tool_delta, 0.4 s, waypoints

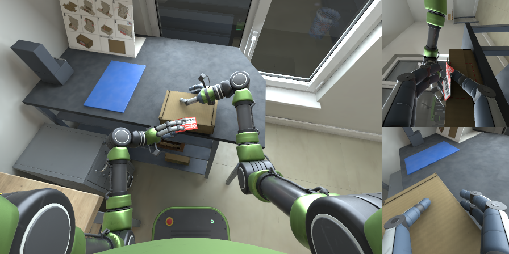R -13 632 526, -71 56 43, 59 13 80, 56, tips 0 -38 146, 12 35 146, -12 35 146. L -44 639 361, 95 -10 28, 7 99 14, 21, tips 0 20 146, 12 -18 147, -12 -19 147. Base. Head 0 60. Camera 1541, 0 87 50, 100 0 0

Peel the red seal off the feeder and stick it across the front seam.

R495499503500499499498t500500500i500500500m500498500 L504513494501505503501t500500500i500500500m500500500 E499500
